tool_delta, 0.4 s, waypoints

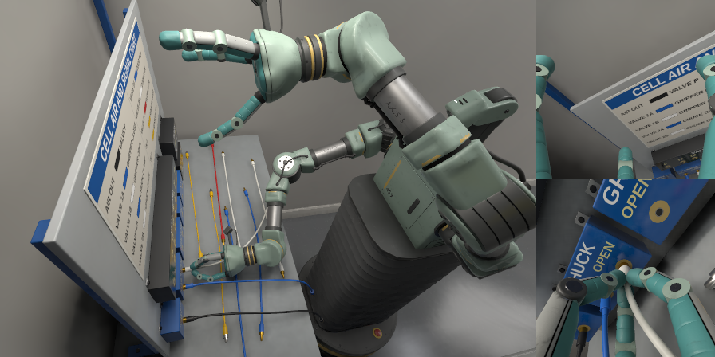R -154 809 357, -97 13 -21, 12 99 2, 4, tips 0 -8 146, 9 5 147, -10 5 147. L -89 197 351, -96 18 -20, -20 0 98, 142, tips 0 82 147, 71 -41 147, -71 -41 147. Base. Camera 1732, 6 74 67, 100 -8 0

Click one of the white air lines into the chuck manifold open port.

R502500502499501500521t500488500i509505499m491505500 L500500500500499500500 B500500500
